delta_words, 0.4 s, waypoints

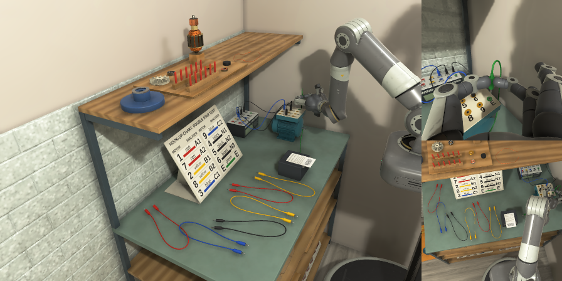R 448 678 1615, -31 8 95, 95 -2 31, 3, tips 0 -14 159, 30 98 175, 0 13 160, -30 98 175. Base. Camera 910, -3 49 87, 100 6 0

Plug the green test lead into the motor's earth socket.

R left 3 down 30 away 17 tipaway 4 cw 1 tipleft 3 close 3t500516489i500498501m500474481r500497501 B500500500
